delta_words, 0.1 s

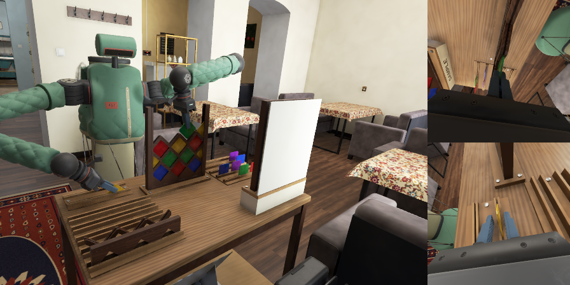R -371 525 933, 60 64 48, 63 0 -78, 24. L -96 283 1096, 17 98 13, -63 0 78, 2. Base. Camera 554, 2 31 95, 100 -8 0

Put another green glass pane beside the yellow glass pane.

R right 2 away 1 L right 2 close 2 B500500500
